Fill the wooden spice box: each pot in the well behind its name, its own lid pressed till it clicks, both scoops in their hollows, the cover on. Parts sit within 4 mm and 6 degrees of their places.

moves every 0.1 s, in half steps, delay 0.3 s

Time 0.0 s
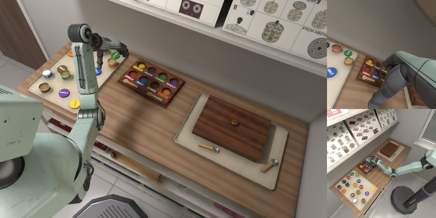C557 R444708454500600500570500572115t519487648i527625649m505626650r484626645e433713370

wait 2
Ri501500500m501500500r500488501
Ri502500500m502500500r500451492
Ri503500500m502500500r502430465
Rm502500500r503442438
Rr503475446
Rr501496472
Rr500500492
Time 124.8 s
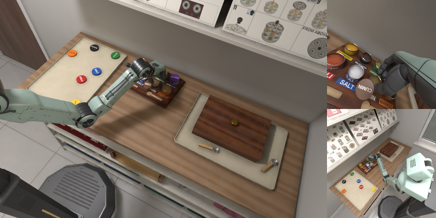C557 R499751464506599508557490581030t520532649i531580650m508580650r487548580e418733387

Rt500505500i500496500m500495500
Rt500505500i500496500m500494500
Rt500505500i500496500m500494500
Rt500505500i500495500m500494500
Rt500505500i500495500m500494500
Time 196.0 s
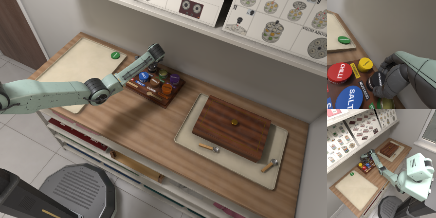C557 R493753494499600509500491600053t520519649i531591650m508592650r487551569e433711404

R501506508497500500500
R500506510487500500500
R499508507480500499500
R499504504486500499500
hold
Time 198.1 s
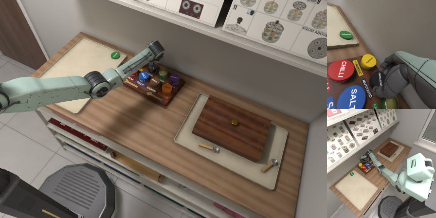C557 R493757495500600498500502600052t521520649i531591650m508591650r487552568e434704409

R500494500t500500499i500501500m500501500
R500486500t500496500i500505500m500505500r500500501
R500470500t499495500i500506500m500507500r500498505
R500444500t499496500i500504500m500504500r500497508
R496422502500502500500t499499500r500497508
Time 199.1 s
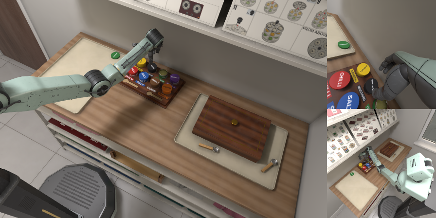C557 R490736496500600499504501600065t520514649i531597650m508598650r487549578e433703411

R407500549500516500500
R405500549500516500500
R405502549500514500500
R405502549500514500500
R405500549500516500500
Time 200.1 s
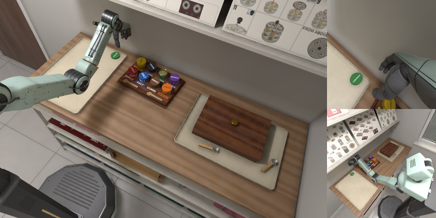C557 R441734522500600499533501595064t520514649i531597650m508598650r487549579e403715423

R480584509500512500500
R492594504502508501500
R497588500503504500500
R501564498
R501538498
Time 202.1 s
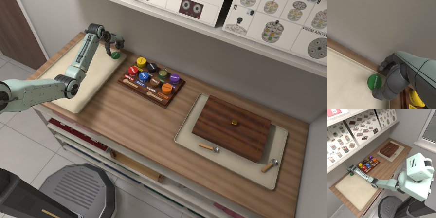C557 R432760527499600500562500578064t520515649i531597650m508598650r487549579e391723421

R500494500500538497500
R497498500498536499500
R499500502500536500500
R500502500500536500500
R500504500498536499500
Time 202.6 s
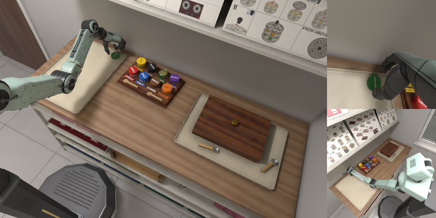C557 R432759527500600500586500551064t520515649i531597650m508598650r487549579e387719426

R500504500498536499500
R498504499498536499500
R500504500500536500500
R500504500500536500500
R500504500498534499500
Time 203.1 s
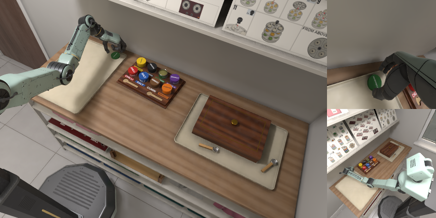C557 R432760527500600500598500518064t520515649i531597650m508598650r487549579e385711433

R500506500498526499500
R500512500500514500500
R500520500
R500524500
R498528499t500502500i500498500m500498500
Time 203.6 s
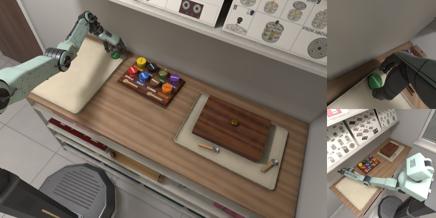C557 R432762527500600500600500491064t520515649i531597650m508598650r487549579e385698441

R500522500t500505500i500495500m500495500
R500512500
R500504500t500504500i500495500m500495500
R500502500t500504500i500495500m500495500
R500504500t500499500i499500500m500495500
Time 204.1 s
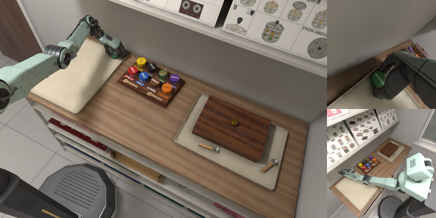C557 R432768527500600500600500491057t520518649i531593650m508594650r487549579e385696442

Rt500502500i499500500m500499500
R500506500t500507500i500498500r500500497
Rr500500496
Rt501508499m500498499
Ri500496500m500496499r500500497
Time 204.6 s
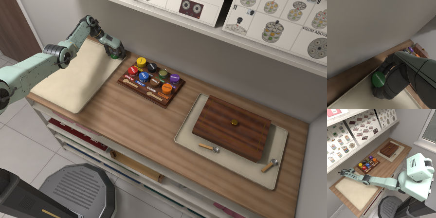C557 R432768527500600500600500491055t519517649i530592650m508591650r487549579e385696442

Rr500500497
hold
Rr500501497
hold
R500504500
R500494500r500501498
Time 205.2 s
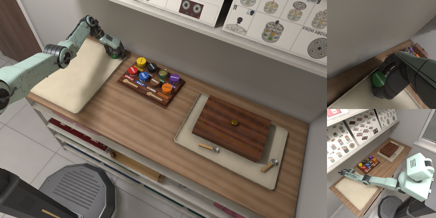C557 R432768527500600500600500491053t520519649i531591650m508591650r487549573e385696442

R500480500
R504454498
R511438493
R531442481500496500500
R549452470498492499500
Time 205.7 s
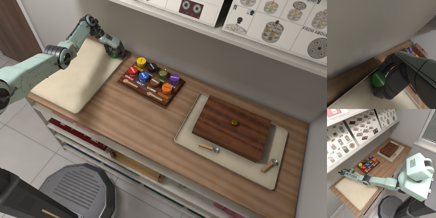C557 R432765527500600500600500491053t520519649i531591650m508591650r487550570e385698441

R567464461500488497500
R580474454500486497500
R587484449500486497500
R588488450501486496500
R588494450501484496500
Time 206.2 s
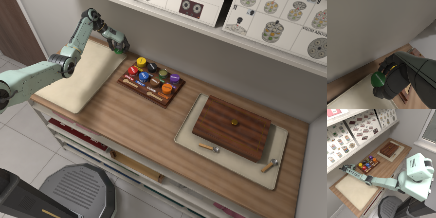C557 R445751520502600501600498498053t520519649i531591650m508591650r487551569e392709433

R588496450501484496500
R588500450501486496500
R588500450501486496500
R587500449501486496500
R587502449501486496500
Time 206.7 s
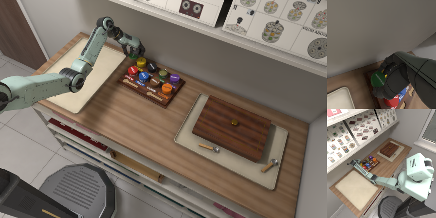C557 R470748506505600501599495513053t520519649i531591650m508591650r487551569e403718421

R587502449501486496500
R588502450501484496500
R583504454501486496500
R572506458501490496500
R553508468
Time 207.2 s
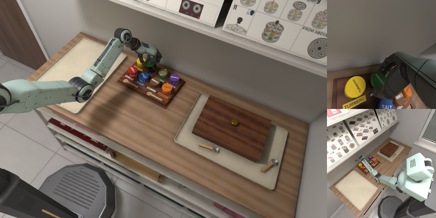C557 R494749492508600503596492527053t520519649i531591650m508591650r487551569e414720411

R533508481501498498500
R515506491
R504502498
hold
hold
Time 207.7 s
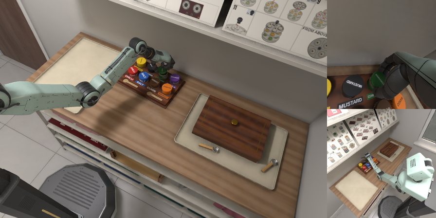C557 R510751483510599504594490534053t520519649i531591650m508591650r487551569e420720407

hold
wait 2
R497510500500500503500
R496520502499500504500
R499520502
R500514503
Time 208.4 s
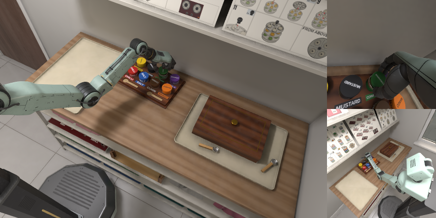C557 R510752483509600504594490534053t520519649i531591650m508591650r487551569e420720407

R503508502
R506504502500500503500
R509506502497500510500
R509508502493500518500
R504504501494500513500
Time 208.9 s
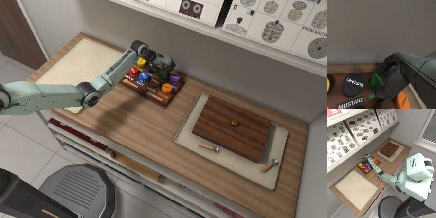C557 R510755484507600503594492534053t520519649i531591650m508591650r487551569e421719407

R501500498498500506500
hold
hold
R499504502t500510499i499495499m500496500
R500506500t500520497i498490498m500492498r500500501
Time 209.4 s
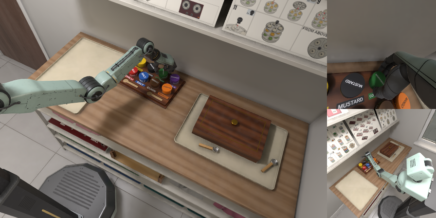C557 R511757484498600500594502534053t520519649i531591650m508591650r487551569e425713409

R500508500t502532494i498485497m500486497
R500514500t502534492i498484497m500486496r500501499
R500518500t503534492i498484497m499485496
R500520500r500501498
R500520500
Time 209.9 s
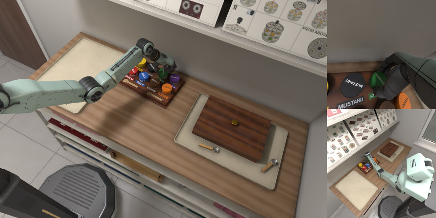C557 R511757484498600500594502534051t519520649i531590650m508590649r487551570e425713409

hold
hold
R501510498t501517498i499492499m500493499
R501502498t499500500i500499500m500499500
R500500500t500499500i500501500m500501500
R498498499
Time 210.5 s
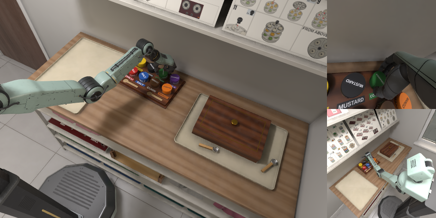C557 R511757484498600500594501534051t519520649i531590650m507590649r487552568e425714409

Rt500501500i500501500m500501500
R500496500t500500499i500501500m500501500
R500486500t500496500i500505500m500505500r500500501
R500470500t500506500i500498500m501499500r500497511
R500448500501500498500t501519498i499490499m500491498r500497509
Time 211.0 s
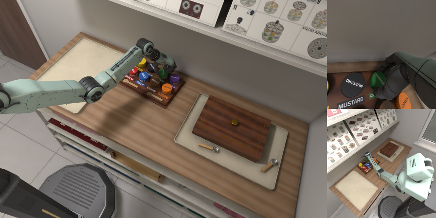C557 R511757484498600500594502534056t519517649i531592650m507592650r487552568e425713410

R500434500500500497500t502531494i499484498m500484497r500499503
R500444500500500497500t500498500i500501500m500501500r500500503
R500462500t499490502i501503501m501503502
R500484500t499491503i501501501m500501502
Rt500502501i500496500m500495501
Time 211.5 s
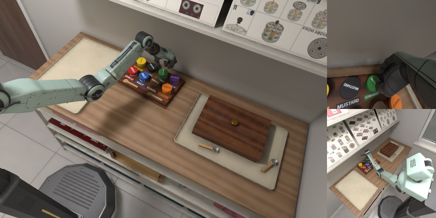C557 R511744484500600500594500534026t520538646i530582649m508583648r487549576e426711411

Rt500505500i500495500m500495500
Rt500505500i500495500m500495500
Rt500501500i500498500m500499500
Rt501513497i499495499m500494498r500500499 B498500501
Rt500501500i500499500m500498500r500500501 B492500505
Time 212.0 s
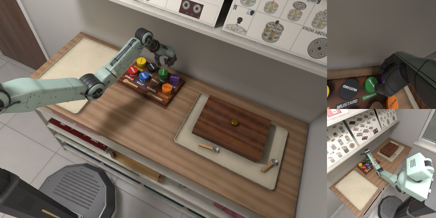C557 R511742484500600500594500534031t520531649i531581650m508582650r487549579e426711411

Rt500503500i500498500m500498500r500499500 B484500510
Rt501510498i500494499m500495499r500500497 B475500515
Rt500498500i500500501m500501500r499500500 B468499519
Rt499495501i500502501m500502501r500500501 B461499523
R497498500 B455499525
